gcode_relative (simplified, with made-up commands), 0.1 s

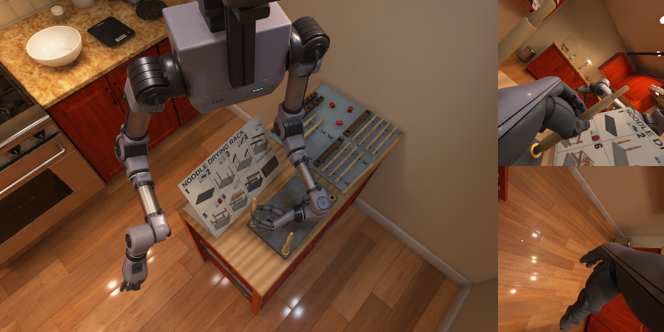R 299 -495 46, -40 -46 -79, 91 -8 -41, 96, tips 15 -12 123, 26 105 124, 5 106 125, -16 106 122, -40 102 103. L 294 -23 155, -72 -69 1, -69 72 -2, 10, tips 15 -35 124, 22 -60 125, 5 -60 124, -12 -43 56, -28 -40 51. Base. Camera 688 -205 1204, -47 19 -86, 36 93 0

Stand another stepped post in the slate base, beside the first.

T2 G91 G1 X0.0 Y0.2 Z-2.6 A0.0 B0.0 C0.0 S0.0
